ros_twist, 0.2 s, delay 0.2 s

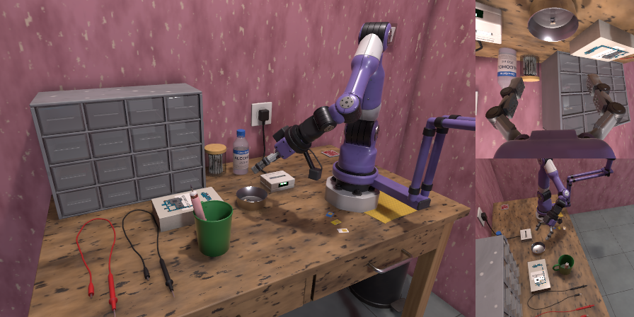R 258 -68 129, 36 -62 -70, 87 50 0, 82. Camera 628 558 445, -40 -84 -38, -90 43 0

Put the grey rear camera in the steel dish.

finished: true
